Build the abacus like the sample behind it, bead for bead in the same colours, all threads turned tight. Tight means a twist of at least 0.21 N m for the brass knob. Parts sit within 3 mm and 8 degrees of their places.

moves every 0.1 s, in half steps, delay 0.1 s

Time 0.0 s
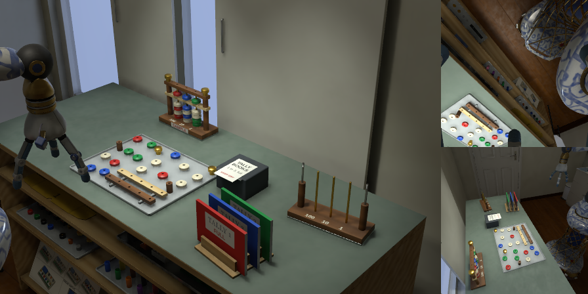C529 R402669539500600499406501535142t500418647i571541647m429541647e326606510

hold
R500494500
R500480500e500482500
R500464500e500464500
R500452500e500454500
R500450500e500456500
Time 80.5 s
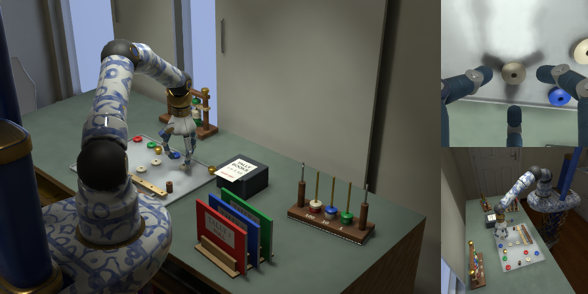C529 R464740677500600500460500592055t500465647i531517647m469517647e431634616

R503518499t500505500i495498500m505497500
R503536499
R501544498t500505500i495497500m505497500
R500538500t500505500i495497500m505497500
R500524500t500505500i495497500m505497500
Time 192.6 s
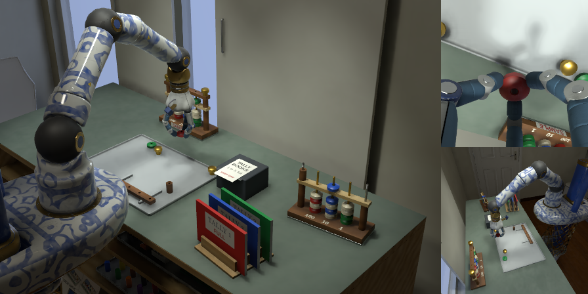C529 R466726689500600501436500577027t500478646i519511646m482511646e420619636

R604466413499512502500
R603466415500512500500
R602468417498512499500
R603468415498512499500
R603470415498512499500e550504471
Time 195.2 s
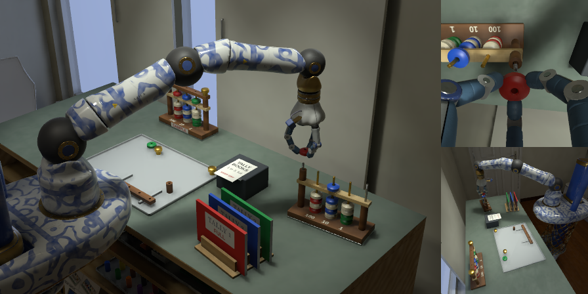C529 R553703614500600499460501592027t500478646i519511646m482511646e474634597

B500476501
hold
hold
hold
hold
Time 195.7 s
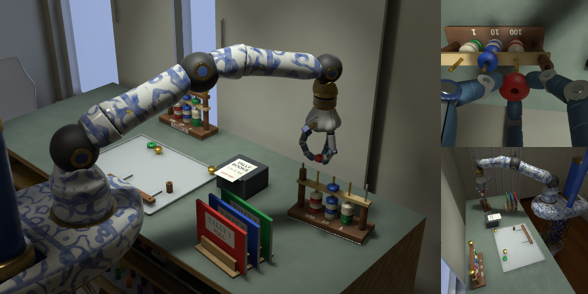C529 R560703608500600500460500592027t500478646i519511646m482511646e481634591

hold
hold
R498514499
R498526499
R497522501
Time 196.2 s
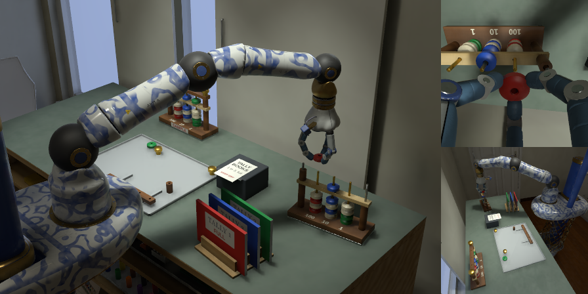C529 R561704607500600500460500592027t500478646i519511646m482511646e481634591

hold
R500500500
hold
Ri488492494m511492495
R500502500
R500514500
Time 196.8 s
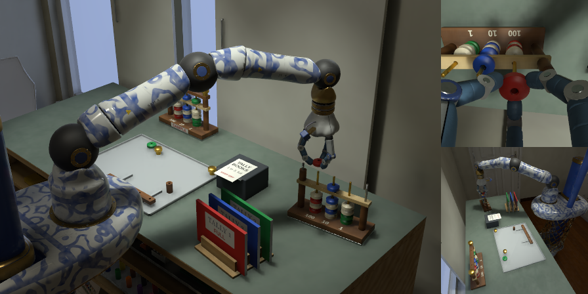C529 R560707607500600500460500592027t500478646i519511646m482510646e481634591

R500526500
R502528501
R502528501
R500534500
R498542499
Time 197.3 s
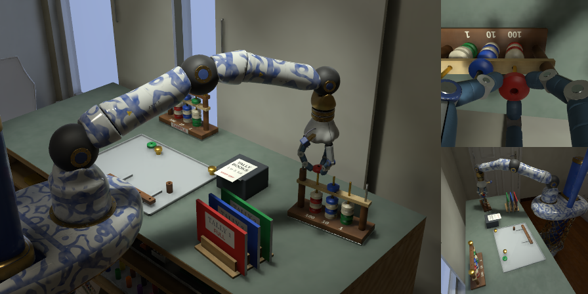C529 R561713608500600500460500592027t500478646i519511646m481510646e482637592

R500544500
R500538500
R500522500
hold
hold
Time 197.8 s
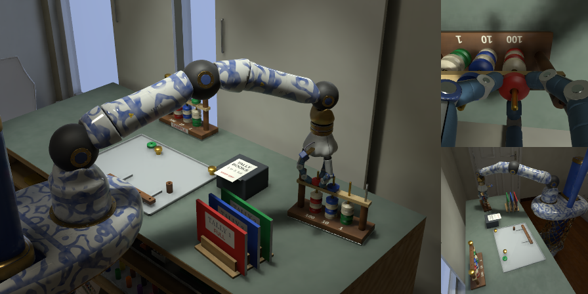C529 R560722608500600500460500592027t500478646i519511646m481510646e483640592

hold
hold
hold
R498500499
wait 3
R500498500t500505498i494496497m506496497
Rt500501500i499500500m501500500
R500496500t500499500i501500500m499501500
Rt500498500i501501500m499501500
